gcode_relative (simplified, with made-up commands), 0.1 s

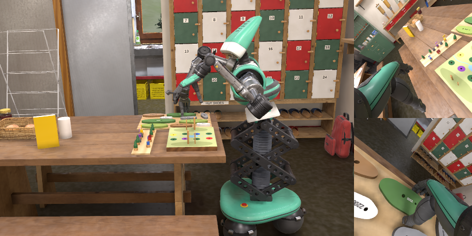R 490 -133 26, -1 0 -100, 12 -99 -1, 79, tips 15 0 124, 21 94 126, 4 94 125, -12 94 122, -27 92 108. L 374 544 285, -1 0 -100, -100 0 1, 96, tips 15 12 123, 21 -106 124, 4 -106 125, -13 -107 122, -28 -104 102. Base. Camera 195 2173 693, 14 -95 -29, -99 -13 -3

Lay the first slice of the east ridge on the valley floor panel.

T1 G91 G1 X0.0 Y0.0 Z0.0 A0.0 B0.0 C0.0 S76.8
T1 M100 (thumb) -0.1 2.3 -0.2
T1 M100 (index) 0.0 -1.8 0.1
T1 M100 (middle) 0.0 -3.1 0.0
T1 M100 (ring) 0.1 -3.4 0.0
T1 M100 (little) -0.4 -4.7 0.5
